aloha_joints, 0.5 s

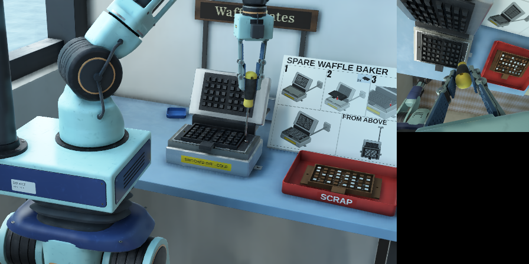R joints 51 41 39 83 -29 68 -30, 519 -246 256, -6 -2 -100, 40 -92 0, 31. Torso joints 426. Base. Camera -936 -456 713, 90 22 -39, 25 -97 4
[0.882, 0.717, 0.678, 1.455, -0.502, 1.189, -0.520, 0.22, 0.426, 0.000, 0.000, 0.000]

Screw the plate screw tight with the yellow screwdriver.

[0.779, 0.700, 0.455, 1.405, -0.270, 1.184, 0.473, 0.15, 0.426, 0.000, 0.000, 0.000]
